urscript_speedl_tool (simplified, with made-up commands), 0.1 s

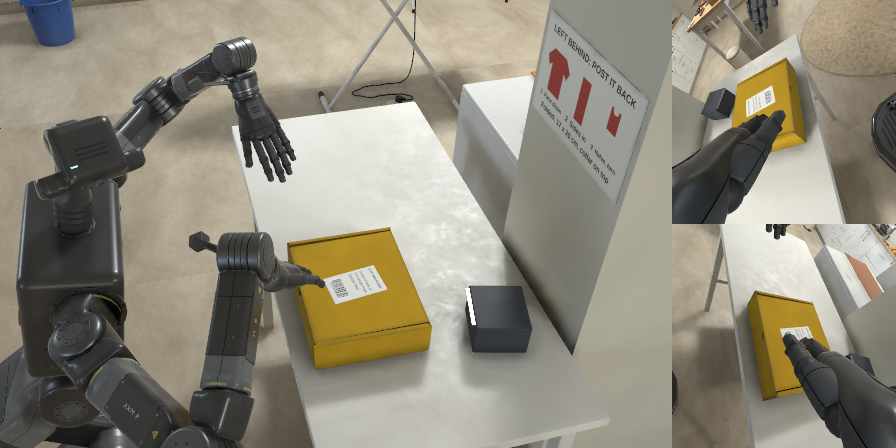R -110 970 874, -7 99 -12, 47 14 87, 30, tips 56 104 74, 27 143 96, 4 153 102, -17 144 98, -40 122 85. L -181 968 1327, -8 99 12, -55 -14 82, 30, tips 56 -104 75, 27 -144 97, 4 -153 102, -18 -145 98, -40 -123 86. Base. Camera 1187, 0 66 75, 100 0 0

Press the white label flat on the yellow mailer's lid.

halt
